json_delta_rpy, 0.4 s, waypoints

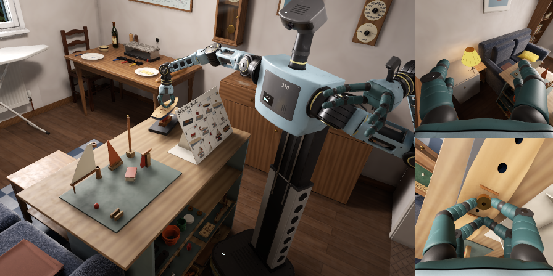R 294 -691 140, 4 9 -99, -93 36 0, 18, tips 19 -17 130, 19 18 130, -19 4 126, -19 -5 126. L 306 407 646, 94 -10 -33, -9 -100 2, 112, tips 19 66 131, 19 -66 131, -19 -66 131, -19 66 131. Base. Camera 900 751 924, -45 -71 -54, -87 49 8

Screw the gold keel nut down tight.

{"right": {"position": {"x": 2.7, "y": -1.3, "z": 0.3}, "rotation": {"roll": 0.1, "pitch": 0.0, "yaw": -9.1}, "grip": 0.02, "thumb": {"thumb_x": -0.1, "thumb_y": 25.6, "thumb_z": -11.8}, "index": {"index_x": 0.0, "index_y": -38.5, "index_z": -23.8}, "middle": {"middle_x": 0.0, "middle_y": -23.6, "middle_z": -15.6}, "ring": {"ring_x": 0.0, "ring_y": 23.6, "ring_z": -15.6}}, "left": {"position": {"x": -0.5, "y": 0.4, "z": 0.0}, "rotation": {"roll": -0.1, "pitch": 0.0, "yaw": 0.0}}}
